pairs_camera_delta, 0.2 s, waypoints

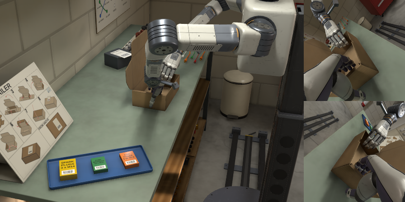R 87 -112 1944, -28 82 49, -28 42 -86, 50, tips 15 14 124, 20 81 125, 4 76 125, -12 79 121, -27 80 109. L 12 -8 1741, -20 77 60, -34 52 -78, 72, tips 15 -3 125, 21 -90 126, 4 -89 126, -12 -91 122, -29 -92 108. Base. Camera 1704, 1 -88 -47

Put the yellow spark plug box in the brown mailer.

R: position x=+0 y=-31 z=-14 rotation rx=-11.8 ry=+1.1 rz=-3.4 grip=+2 thumb thumb_x=+0 thumb_y=+0 thumb_z=+0 index index_x=+1 index_y=-1 index_z=+0 middle middle_x=+0 middle_y=+4 middle_z=+0 ring ring_x=+0 ring_y=+1 ring_z=+0 little little_x=+0 little_y=+3 little_z=+0 | L: position x=-3 y=-34 z=-24 rotation rx=+8.6 ry=+7.1 rz=-10.0 grip=+20 thumb thumb_x=+0 thumb_y=+10 thumb_z=-1 index index_x=+0 index_y=-10 index_z=-1 middle middle_x=+0 middle_y=-12 middle_z=-1 ring ring_x=+0 ring_y=-11 ring_z=-1 little little_x=+1 little_y=-8 little_z=-3 | base forward=+0 left=+0 turn_left=+0.0
